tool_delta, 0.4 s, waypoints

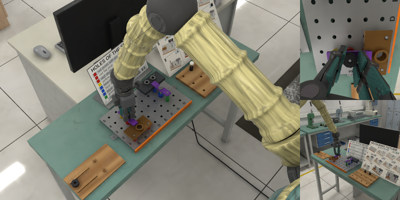R -123 1124 801, 0 100 0, 46 1 -89, 25. Camera 1212, -2 79 61, 100 3 0

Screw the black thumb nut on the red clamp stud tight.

R501501501499500501515
